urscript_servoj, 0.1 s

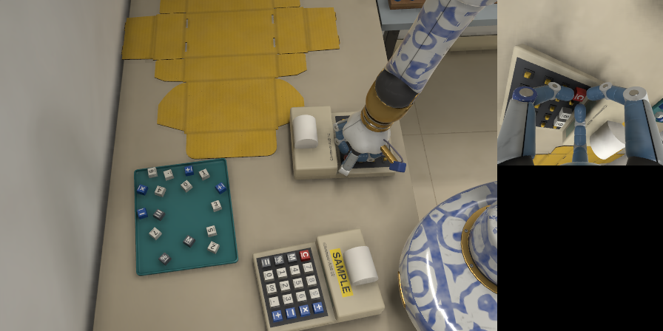R joints 72 37 14 137 72 1 -133, 265 -259 38, 20 0 -98, 98 -1 20, 23, tips 0 -19 132, 17 10 133, -17 10 133. Torso joints 592. Base. Camera 453 251 974, 2 -48 -88, -100 4 -4
servoj([1.2573, 0.6530, 0.2443, 2.3960, 1.2588, 0.0240, -2.3150])
rq_move(215)
set_thumb([0.000, -0.019, 0.132])
set_index([0.017, 0.010, 0.133])
set_middle([-0.017, 0.010, 0.133])
set_torso([0.592])
set_base([0.000, 0.000, 0.0000])

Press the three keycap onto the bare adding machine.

servoj([1.1945, 0.6288, 0.1796, 2.3975, 1.2514, 0.0674, -2.2899])
rq_move(214)
set_base([0.000, 0.000, -0.0003])
